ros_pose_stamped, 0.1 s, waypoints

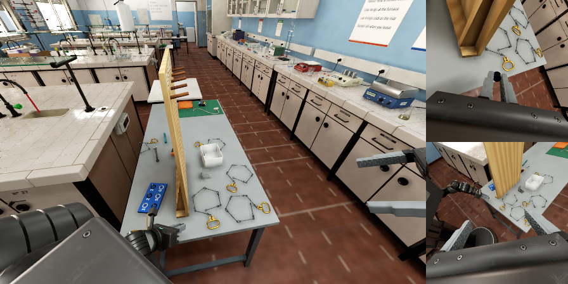R 466 -104 527, -8 80 -59, 99 10 1, 110. L 314 324 118, 75 -8 -65, 19 -93 32, 15. Base. Camera 123 47 790, 67 42 -61, 54 -84 0
right_pose: {position: {x: 0.4665, y: -0.1043, z: 0.5273}, orientation: {x: -0.597, y: -0.663, z: -0.305, w: 0.333}}
right_gripper: {position: 0.1100}
left_pose: {position: {x: 0.3143, y: 0.3242, z: 0.1181}, orientation: {x: 0.896, y: 0.154, z: 0.401, w: 0.111}}
left_gripper: {position: 0.0150}
base: {forward: 0.0000, left: 0.0000, turn_left: 0.000}

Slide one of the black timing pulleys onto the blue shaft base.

right_pose: {position: {x: 0.4657, y: -0.1050, z: 0.5276}, orientation: {x: -0.597, y: -0.663, z: -0.305, w: 0.333}}
left_pose: {position: {x: 0.3076, y: 0.3822, z: 0.1338}, orientation: {x: 0.890, y: 0.137, z: 0.428, w: 0.072}}
left_gripper: {position: 0.0004}
